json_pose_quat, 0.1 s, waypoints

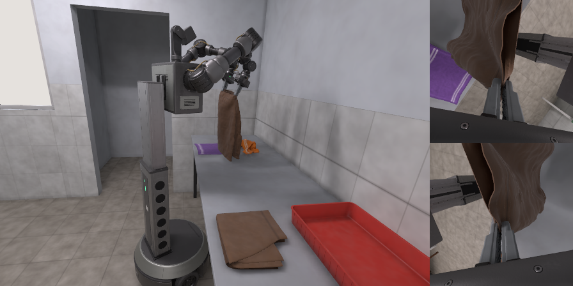R 466 -76 538, -42 8 -90, 91 2 -42, 4. L 466 73 556, -42 -8 -90, -91 2 42, 5. Base. Camera -493 -1197 638, 55 78 -30, 82 -57 4
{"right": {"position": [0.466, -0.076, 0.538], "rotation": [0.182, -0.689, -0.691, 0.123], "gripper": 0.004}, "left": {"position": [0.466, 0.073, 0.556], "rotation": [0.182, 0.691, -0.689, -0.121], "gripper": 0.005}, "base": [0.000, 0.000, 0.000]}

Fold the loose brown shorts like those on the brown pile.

{"right": {"position": [0.465, -0.075, 0.538], "rotation": [0.179, -0.692, -0.689, 0.122], "gripper": 0.000}, "left": {"position": [0.464, 0.075, 0.556], "rotation": [0.181, 0.690, -0.690, -0.123], "gripper": 0.000}, "base": [-0.001, 0.000, 0.019]}
